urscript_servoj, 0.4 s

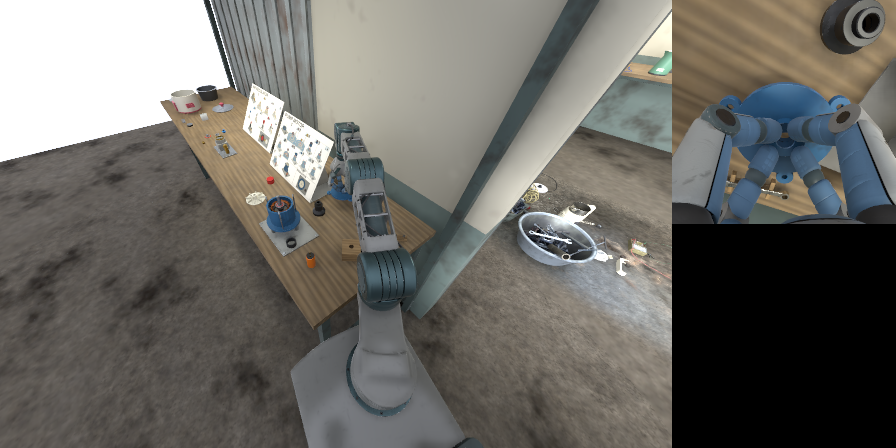R joints 27 -12 61 39 0 78 -11, 734 -211 94, 3 -1 -100, 100 -6 3, 20, tips 0 -16 154, 18 0 154, 0 23 155, -21 0 155. Torso joints 582. Base. Camera 13 132 733, 62 -27 -74, -39 -92 0
servoj([0.4640, -0.2093, 1.0641, 0.6806, -0.0043, 1.3671, -0.1911])
rq_move(223)
set_thumb([0.000, -0.016, 0.154])
set_index([0.018, 0.000, 0.154])
set_middle([0.000, 0.023, 0.155])
set_ring([-0.021, 0.000, 0.155])
set_torso([0.582])
set_base([0.000, 0.000, 0.0000])

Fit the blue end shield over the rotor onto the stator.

servoj([0.4909, -0.2691, 0.9369, 0.8272, 0.0083, 1.3474, -0.1349])
rq_move(247)
set_thumb([0.000, 0.011, 0.134])
set_index([-0.025, 0.000, 0.117])
set_middle([0.000, -0.021, 0.119])
set_ring([0.023, 0.000, 0.118])
set_base([0.000, 0.000, -0.0002])
